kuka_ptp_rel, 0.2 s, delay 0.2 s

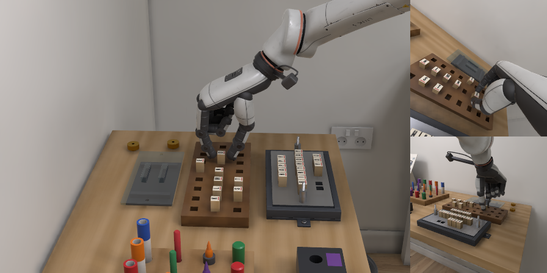R joints 62 15 104 33 42 -82, 440 -489 51, 5 -4 -100, 93 -37 6, 7, tips 22 46 177, 22 87 178, 9 62 106, -14 57 94, -31 55 84. Torso joints 365. Base. Camera 781 586 642, -25 -86 -44, -96 28 -2

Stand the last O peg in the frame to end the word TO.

GRIP(0.3)
SET_thumb({thumb_x 0.8, thumb_y 1.7, thumb_z -0.8})
SET_index({index_x 0.6, index_y -2.4, index_z -0.7})
SET_middle({middle_x 0.1, middle_y 0.0, middle_z -1.1})
